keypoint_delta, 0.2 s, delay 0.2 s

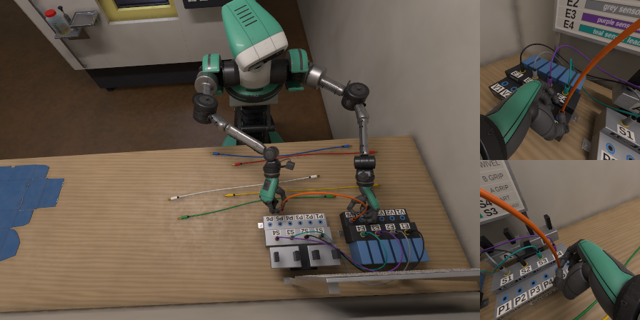R 122 881 224, 52 72 -46, -66 0 -75, 0, tips 18 37 107, 19 53 108, 6 45 63, -10 43 55, -22 42 51. L 412 920 194, -47 71 -53, -74 0 67, 12, tips 17 -28 106, 17 -66 108, 6 -44 74, -10 -40 66, -21 -39 60. Base. Camera 1003, -4 89 45, 100 5 0

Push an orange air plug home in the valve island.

R495505479499499495498499496t501511493i502489494m500500500r500500500l500500501 L492472537497507514494507511t500500500i500500500m500500500r500500500l500500500 B500500500
